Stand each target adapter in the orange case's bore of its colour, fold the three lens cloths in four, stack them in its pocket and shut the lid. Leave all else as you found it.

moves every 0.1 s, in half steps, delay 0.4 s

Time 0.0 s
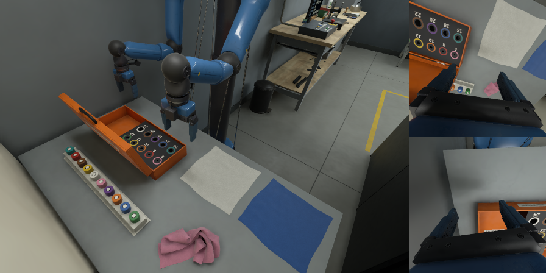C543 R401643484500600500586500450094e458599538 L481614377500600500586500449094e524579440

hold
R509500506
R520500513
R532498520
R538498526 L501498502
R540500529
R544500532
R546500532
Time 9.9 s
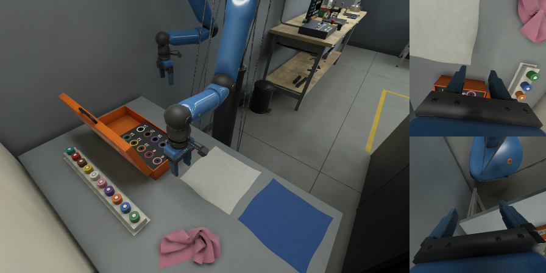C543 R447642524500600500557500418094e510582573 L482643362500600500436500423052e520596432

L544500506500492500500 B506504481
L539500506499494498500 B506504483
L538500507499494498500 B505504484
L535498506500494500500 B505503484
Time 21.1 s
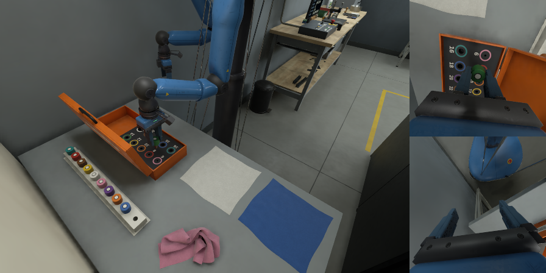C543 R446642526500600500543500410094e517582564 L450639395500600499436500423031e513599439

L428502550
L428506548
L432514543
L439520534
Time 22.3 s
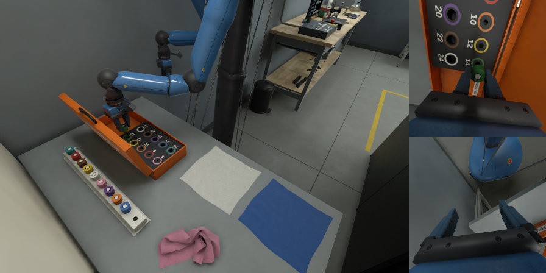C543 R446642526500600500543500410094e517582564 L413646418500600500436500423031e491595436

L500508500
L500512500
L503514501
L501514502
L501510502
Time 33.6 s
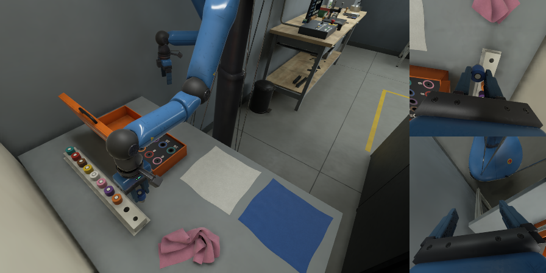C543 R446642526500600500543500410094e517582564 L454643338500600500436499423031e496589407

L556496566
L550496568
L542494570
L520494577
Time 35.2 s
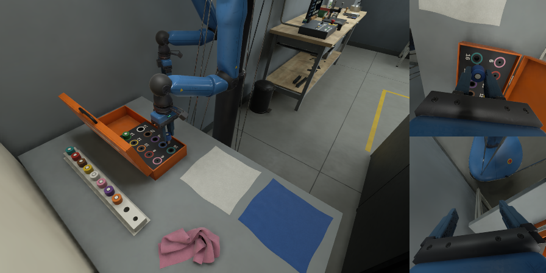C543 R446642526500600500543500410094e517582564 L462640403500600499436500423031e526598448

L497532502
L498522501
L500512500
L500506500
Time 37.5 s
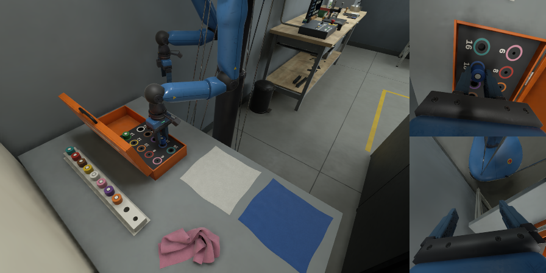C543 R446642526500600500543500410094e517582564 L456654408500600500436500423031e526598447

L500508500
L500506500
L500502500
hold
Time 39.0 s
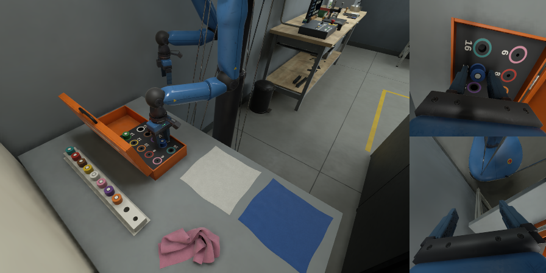C543 R446642526500600500543500410094e517582564 L456657408500600500436500423045e526598447

L516452480
L531460459
L542470443
L546478433
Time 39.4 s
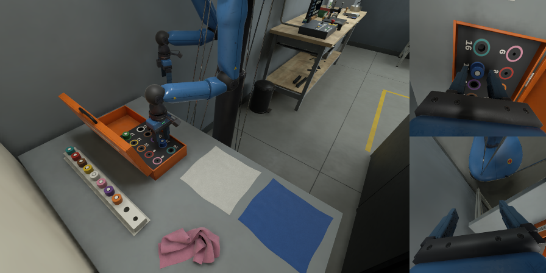C543 R446642526500600500543500410094e517582564 L457651407500600500436500423045e526598447

L541486427
L535494421
L528500416
L524502414
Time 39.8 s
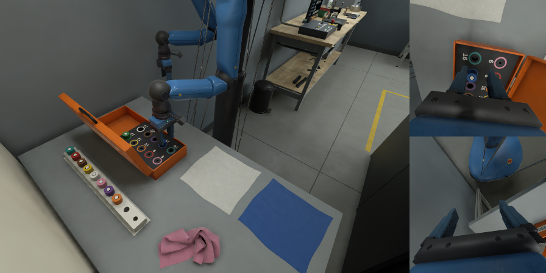C543 R446642526500600500543500410094e517582564 L465644396500600500436500423045e524598448

L519504414
L512504414500500500500
L498504418501500502500
L476504425503500505500
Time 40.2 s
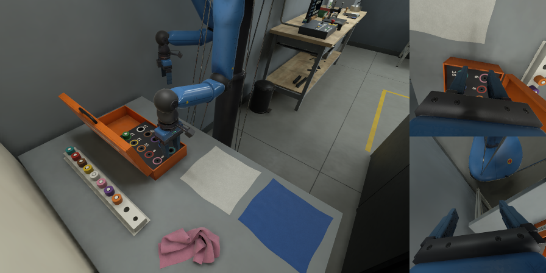C543 R446642526500600500543500410094e517582564 L472643378500600500436500423045e517599442

L456504431504500507500
L444502434505500508500
L440502434507500507500
L438504435508500509500
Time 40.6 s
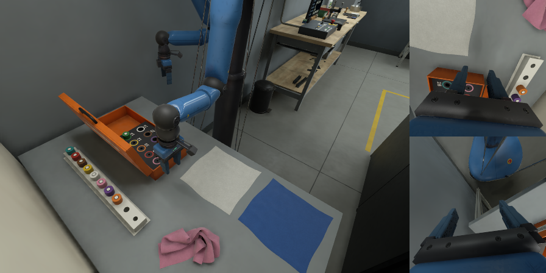C543 R446642526500600500543500410094e517582564 L471644360498600502436500423045e510598428

L439504437506500510500
L441502436506500510500
L439502444505500508500
L437504460504500507500
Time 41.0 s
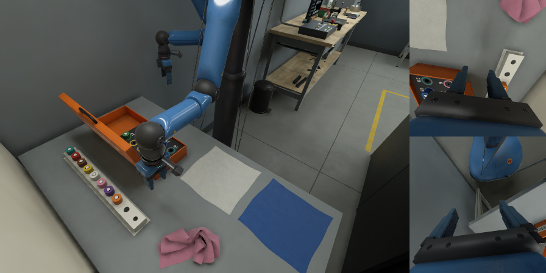C543 R446642526500600500543500410094e517582564 L458645345492599508436501423045e500592411

L434506485503500505500
L430506516
L433512533499498503500
L443516533
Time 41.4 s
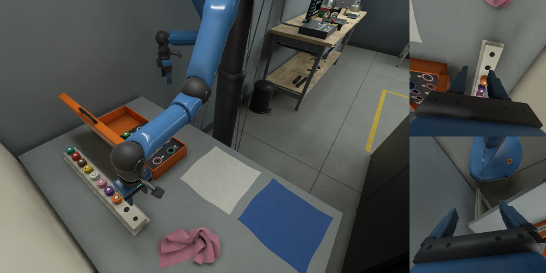C543 R446642526500600500543500410094e517582564 L444646333486598513436501423045e491582395

L459522528
L476526518
L488526507
L494518502
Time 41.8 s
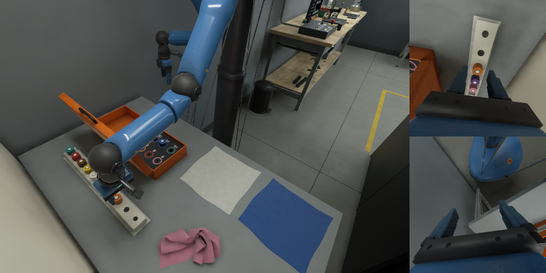C543 R446642526500600500543500410094e517582564 L430649338484598514437500423045e485579395

L498510501
hold
hold
hold
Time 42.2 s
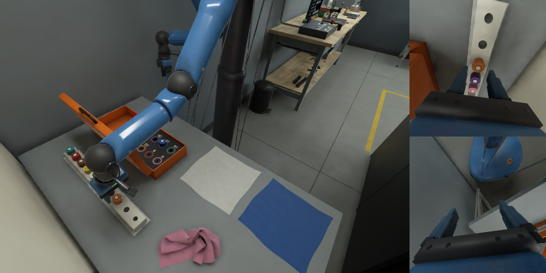C543 R446642526500600500543500410094e517582564 L426654341484598514437500423045e482578395

hold
L500504500
L500508500
L499514498
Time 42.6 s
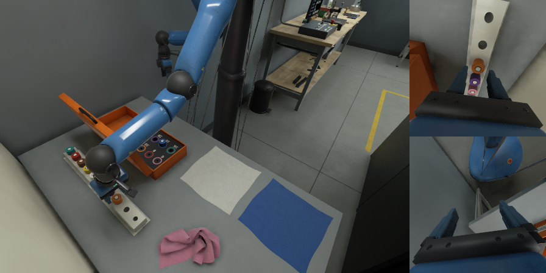C543 R446642526500600500543500410094e517582564 L426655341484598513437500423045e482578395

L500520500500502500500
L502522499
L502522499499500498500
L500516500
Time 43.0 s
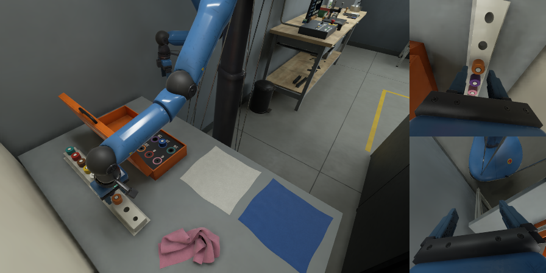C543 R446642526500600500543500410094e517582564 L426657341484598514436500423045e482577395

L500508500
L500504500
hold
hold
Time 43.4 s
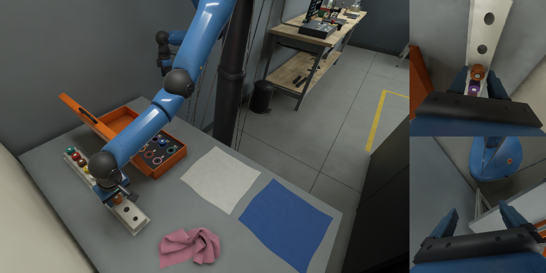C543 R446642526500600500543500410094e517582564 L426661341484598513436500423045e480575393

L500498500500500500460
L500498500500500500460
L500500500500500500460
hold
hold
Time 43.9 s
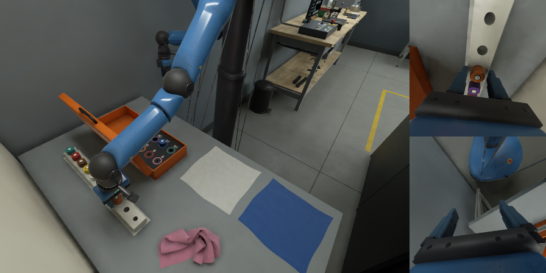C543 R446642526500600500543500410094e517582564 L426662341484598513436500423045e480575393

L500498500500500500466
hold
hold
hold
hold
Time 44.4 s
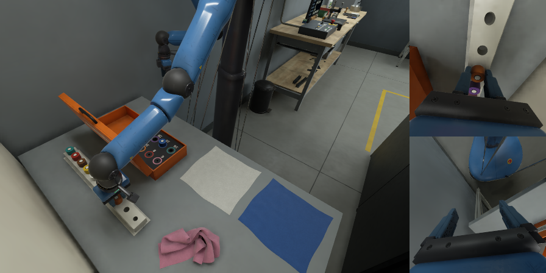C543 R446642526500600500543500410094e517582564 L426662341484598513436500423031e480575393

hold
L500494500
L500484500
L501472502
L503460501
L507448496
L514446491
L533454477
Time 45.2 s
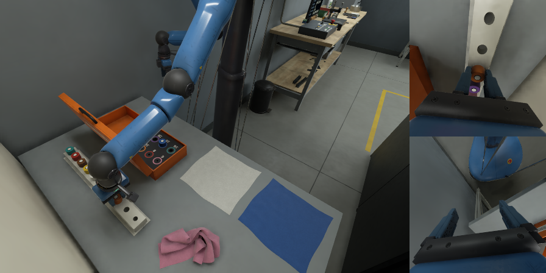C543 R446642526500600500543500410094e517582564 L426659341485598513436500423031e481577394

L553468464
L563478458
L567482465
L563486496
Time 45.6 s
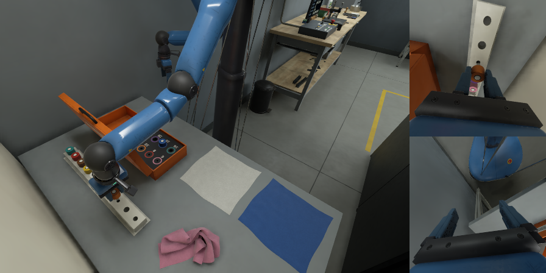C543 R446642526500600500543500410094e517582564 L428649339484598513436500423031e485579395

L560492531
L556494555
L555494565
L554494567
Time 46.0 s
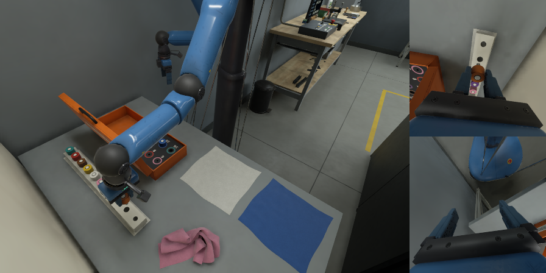C543 R446642526500600500543500410094e517582564 L442644331484598513436500423031e491582395

L554496567
L556496566
L555496565
L552496567
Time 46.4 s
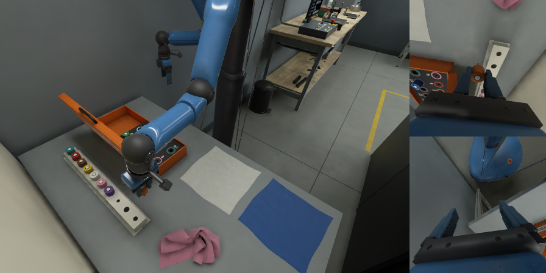C543 R446642526500600500543500410094e517582564 L455642343484598513436500423031e501591409

L545496568
L521496567
L493496564
L467496564
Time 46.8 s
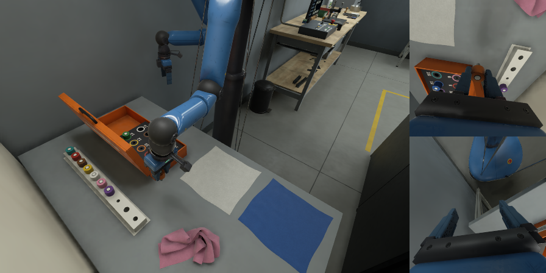C543 R446642526500600500543500410094e517582564 L467641358484598513436500423031e509597425

L449496565
L442496565
L441496563
L439496560
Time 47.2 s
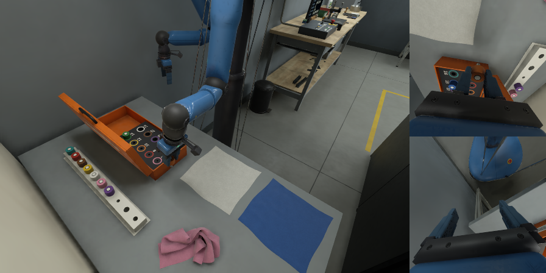C543 R447642526500600500543500410094e517582564 L470640373485598513436500423031e514599436

L436496557
L431498548
L426502540
L429506533
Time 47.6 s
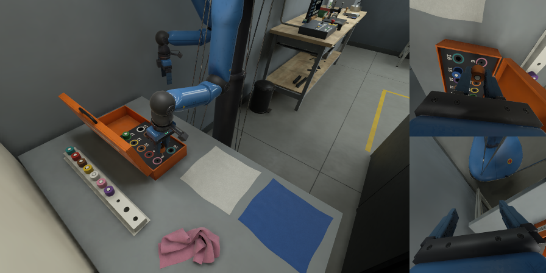C543 R446642526500600500543500410094e517582564 L457640387485598513436500423031e515599440

L437510528
L458522519
L478532509
L492534503
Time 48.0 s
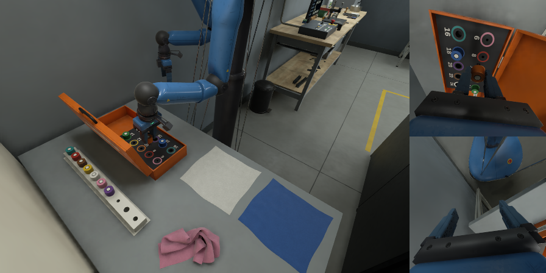C543 R446642526500600500543500410094e517582564 L442640398485598513436501423031e512599438

L498530501
L500522500
L500512500
hold
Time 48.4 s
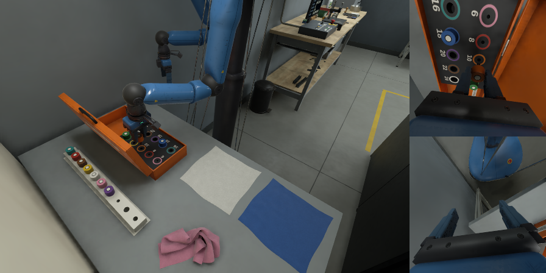C543 R446642526500600500543500410094e517582564 L434646401485598513436501423031e509598437

hold
hold
L500500500
hold
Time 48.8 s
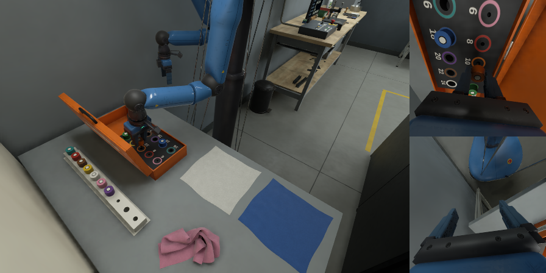C543 R446642526500600500543500410094e517582564 L434650401485598513436501423031e510598437

hold
L499500498
L499502498
L500504500
L500504500
L501504502
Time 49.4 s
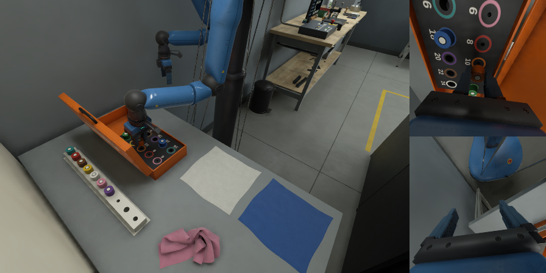C543 R446642526500600500543500410094e517582564 L434650401485598513436500423031e510598437

L500506500
L500508500
L500508500
L500508500
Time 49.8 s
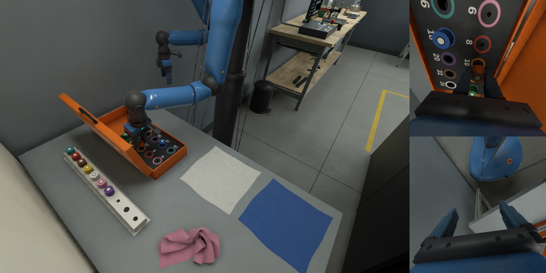C543 R446642526500600500543500410094e517582564 L434651401484598513436500423031e510598437

L500510500
L500510500
L500508500
L500508500
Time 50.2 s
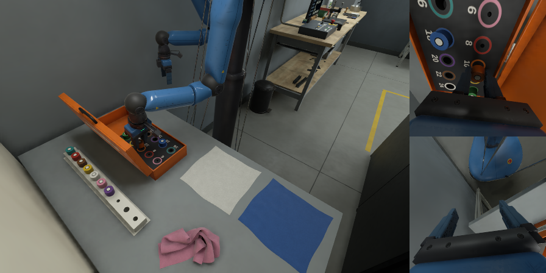C543 R446642526500600500543500410094e517582564 L434653401485598513436501423031e510598437

L500510500
L500510500
L500506500
L500504500
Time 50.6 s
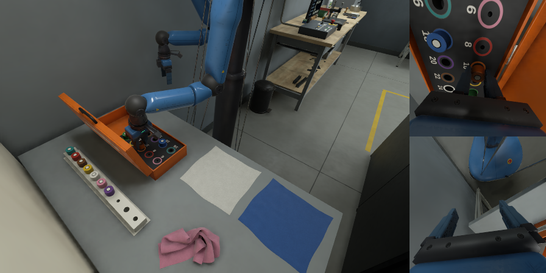C543 R446642526500600500543500410094e517582564 L434655401485598513436500423031e510598437

hold
hold
hold
L500500500500500500514
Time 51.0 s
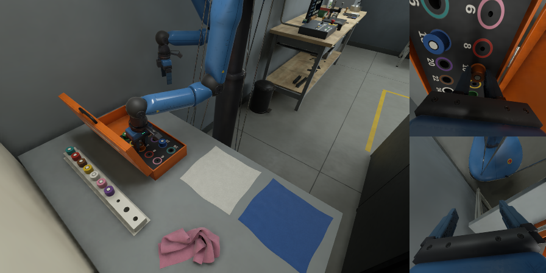C543 R446642526500600500543500410094e517582564 L434657401485598513436500423031e510598437

hold
hold
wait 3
L503494501
L503484501
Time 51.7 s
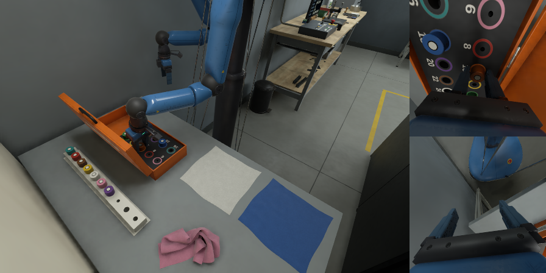C543 R446642526500600500543500410094e517582564 L434657401485598513436500423045e510598437

L503472498
L508458495
L523454488
L545462474
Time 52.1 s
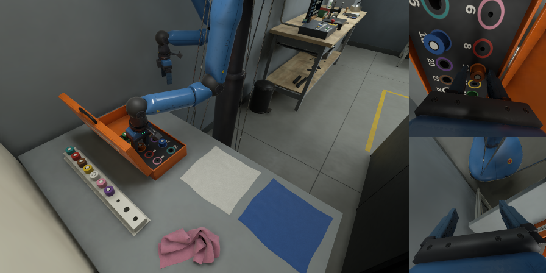C543 R446642526500600500543500410094e517582564 L434656401485598513436500423045e510598437

L563474465
L573482459
L576486455
L574488453
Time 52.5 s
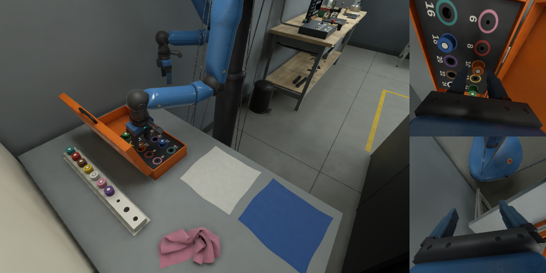C543 R446642526500600500543500410094e517582564 L439647398484598513436500423045e512599438

L571490448497500495500
L564496441492500491500
L559500432490500488500
L557504426489500486500
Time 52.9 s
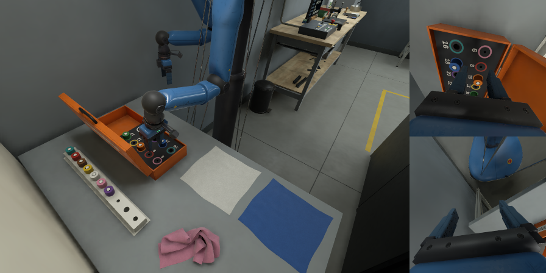C543 R447642526500600500543500410094e517582564 L456643388484598514436500423045e516599441

L550506421489500486500
L538506422489500486500
L516504424490500488500
L485504427
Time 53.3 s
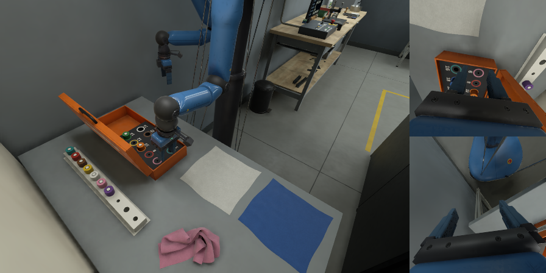C543 R446642526500600500543500410094e517582564 L469643374492599507436500423045e514599437

L460506428496500498500
L449506430
L445506431
L443506432
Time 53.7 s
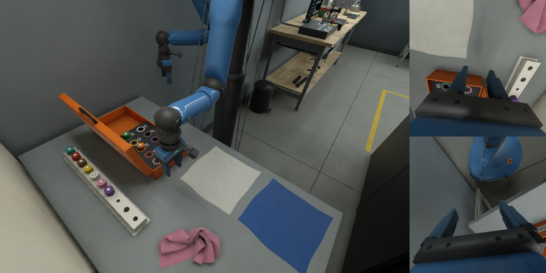C543 R447642526500600500543500410094e517582564 L473644357499600501436501423045e509597427

L443504432
L443504432
L442504437
L441504447
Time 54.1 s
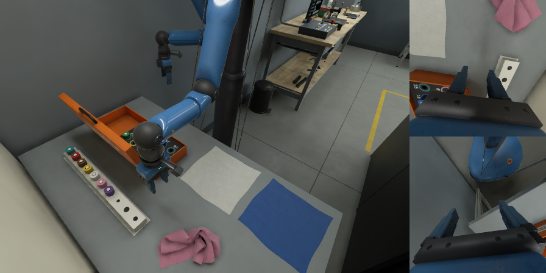C543 R446642526500600500543500410094e517582564 L461646342500600501436500423045e500592411

L440504472
L437504504
L433504535
L430502551
